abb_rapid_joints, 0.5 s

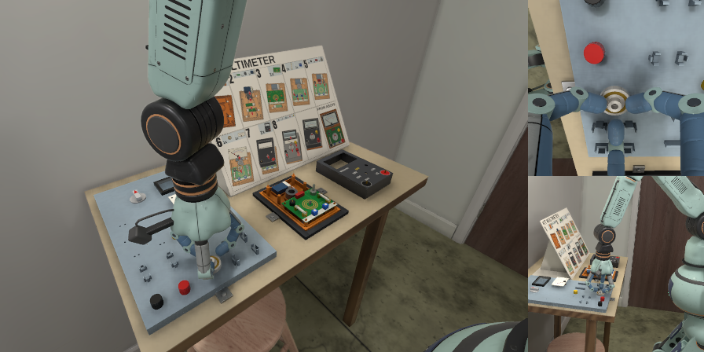R joints -26 35 120 -10 19 58, 361 182 15, 0 -1 -100, 92 -39 1, 23, tips 0 -19 132, 17 10 132, -17 10 132. Torso joints 290. Camera 33 255 399, 73 -40 -55, -49 -87 -1
MoveAbsJ [-25.5,34.6,119.9,-10.4,19.4,57.9], vmax, fine, tool0;
g_MoveTo 23.3;
Set_thumb [0.0,-19.4,132.4];
Set_index [16.9,9.9,132.2];
Set_middle [-17.3,10.2,132.4];
Set_torso [290.0];

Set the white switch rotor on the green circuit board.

MoveAbsJ [-25.3,35.7,120.1,-9.3,17.7,56.7], vmax, fine, tool0;
g_MoveTo 21.2;
Set_thumb [0.0,-18.9,132.2];
Set_index [16.2,9.3,132.5];
Set_middle [-15.7,9.1,132.4];
